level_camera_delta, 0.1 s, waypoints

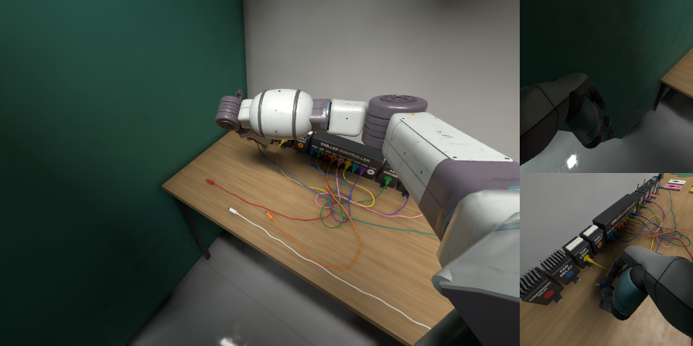R -7 552 699, -13 83 54, 95 27 -18, 0, tips 25 44 133, 28 71 135, 9 56 78. L -568 215 113, 21 98 -5, 61 -17 -77, 6, tips 24 -40 133, 26 -77 135, 9 -54 93. Base. Head -27 47. Camera 655, 0 73 68, 100 0 0

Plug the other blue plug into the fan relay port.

R496519528503519505500t502511495i501490495m500500500 L500500500500500500501t500500500i499499500m500500500 B500500500 E503499
